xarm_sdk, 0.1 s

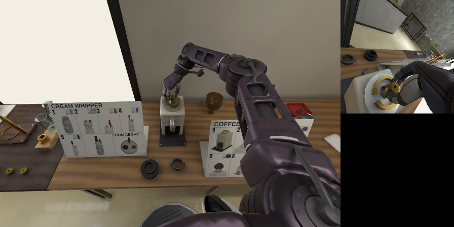R 558 -216 262, 0 0 -100, -19 98 0, 23, tips 13 21 105, 20 57 106, 5 57 106, -9 34 55, -18 33 50. Base. Head -22 51. Camera 122 -31 724, 58 -23 -78, -37 -93 0
arm.set_servo_cartesian([558.4, -216.1, 262.2, -179.9, -0.1, -169.1])
arm.set_gripper_position(247)
arm.move_thumb(13.0, 21.0, 104.6)
arm.move_index(19.7, 56.9, 105.7)
arm.move_middle(5.5, 57.1, 105.8)
arm.move_ring(-8.8, 34.1, 55.4)
arm.move_little(-18.2, 32.8, 50.0)
base.move(0.0, 0.0, 0.0)
head.move(-21.8, 51.2)

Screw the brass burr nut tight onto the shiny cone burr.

arm.set_servo_cartesian([558.2, -216.4, 262.2, -179.8, -0.2, -169.1])
arm.set_gripper_position(44)
arm.move_thumb(13.0, 24.3, 104.6)
arm.move_index(19.7, 49.9, 105.7)
arm.move_middle(5.5, 51.1, 105.8)
arm.move_ring(-8.8, 33.4, 55.5)
arm.move_little(-18.0, 33.1, 49.7)
base.move(0.0, -0.2, 0.0)
